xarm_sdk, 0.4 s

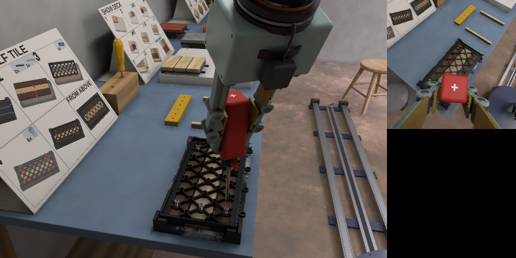R 608 282 162, 20 -37 -91, -87 -49 1, 41. Camera 563 777 452, 18 -85 -50, -98 -21 -1
arm.set_servo_cartesian([607.9, 282.1, 162.2, 179.5, -24.8, -60.2])
arm.set_gripper_position(199)

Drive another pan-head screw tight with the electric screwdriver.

arm.set_servo_cartesian([608.4, 286.2, 157.7, 179.6, -24.3, -60.2])
arm.set_gripper_position(154)
